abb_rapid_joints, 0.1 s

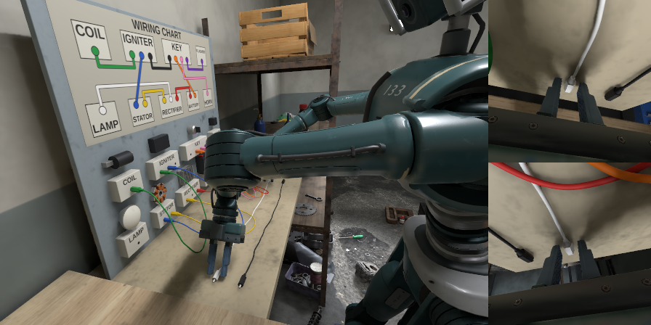R joints 82 45 -115 74 -119 78 -52, 516 -444 18, 3 -57 -82, 100 7 -1, 25. L joints 85 8 -123 73 84 -89 163, 475 154 16, -4 57 -82, -100 -8 0, 25. Torso joints 463. Base. Camera 201 580 471, 37 -87 -32, -93 -37 -6
T_ROB_R: MoveAbsJ [81.5,45.1,-115.4,74.5,-118.9,77.6,-51.8], vmax, fine, tool0;
T_ROB_R: g_MoveTo 24.9;
T_ROB_L: MoveAbsJ [85.2,7.6,-123.1,72.6,84.0,-89.3,162.7], vmax, fine, tool0;
T_ROB_L: g_MoveTo 24.9;
Set_torso [463.2];
Set_base [0.0,0.0,0.0];

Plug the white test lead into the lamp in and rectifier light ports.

T_ROB_R: MoveAbsJ [81.6,45.1,-115.4,74.5,-118.9,77.7,-51.8], vmax, fine, tool0;
T_ROB_R: g_MoveTo 0.0;
T_ROB_L: MoveAbsJ [85.3,7.7,-123.1,72.7,83.9,-89.3,162.7], vmax, fine, tool0;
T_ROB_L: g_MoveTo 0.0;
Set_base [0.2,0.0,0.0];
